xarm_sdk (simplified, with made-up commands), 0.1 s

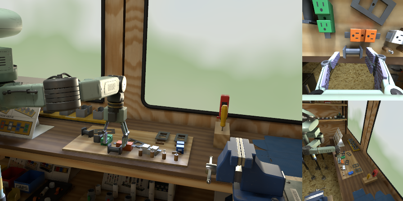R 549 -272 63, 0 0 -100, 33 -95 0, 72. Base. Camera -356 -970 529, 84 49 -24, 52 -86 4
arm.set_servo_cartesian([548.5, -271.6, 63.1, -179.9, 0.0, 19.1])
arm.set_gripper_position(511)
base.move(0.0, 0.0, 0.0)

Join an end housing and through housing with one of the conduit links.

arm.set_servo_cartesian([547.8, -272.1, 49.4, -179.9, 0.0, 19.0])
base.move(-0.1, -0.2, 0.0)
